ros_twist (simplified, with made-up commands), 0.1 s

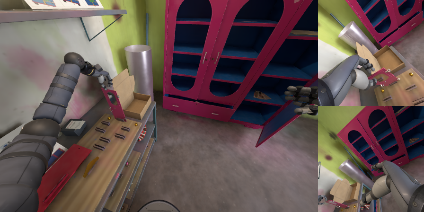R 367 -367 1386, 53 78 -33, 82 -57 -4, 96, tips 15 -12 123, 21 106 124, 4 106 125, -13 107 122, -28 104 102. L 704 345 1200, 1 -1 -100, -96 27 -1, 22, tips 15 -29 125, 23 -65 125, 7 -65 125, -10 -41 66, -22 -39 60. Base. Camera 134 2 1569, 73 2 -68, 3 -100 0

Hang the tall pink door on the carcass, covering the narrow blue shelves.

right_twist: {linear: {x: 0.000, y: 0.000, z: 0.000}, angular: {x: 0.00, y: 0.00, z: 0.00}}
right_gripper: {position: 0.096}
right_thumb: {thumb_x: 0.000, thumb_y: 0.000, thumb_z: 0.000}
right_index: {index_x: 0.000, index_y: 0.000, index_z: 0.000}
right_middle: {middle_x: 0.000, middle_y: 0.000, middle_z: 0.000}
right_ring: {ring_x: 0.000, ring_y: 0.000, ring_z: 0.000}
right_little: {little_x: 0.000, little_y: 0.000, little_z: 0.000}
left_twist: {linear: {x: 0.051, y: 0.024, z: -0.014}, angular: {x: 0.02, y: 0.00, z: -0.01}}
left_gripper: {position: 0.022}
left_thumb: {thumb_x: 0.000, thumb_y: 0.000, thumb_z: 0.000}
left_index: {index_x: 0.000, index_y: 0.000, index_z: 0.000}
left_middle: {middle_x: 0.000, middle_y: 0.000, middle_z: 0.000}
left_ring: {ring_x: 0.000, ring_y: 0.000, ring_z: 0.000}
left_little: {little_x: 0.000, little_y: 0.000, little_z: 0.000}
cmd_vel: {linear: {x: 0.000, y: 0.000}, angular: {z: 0.00}}
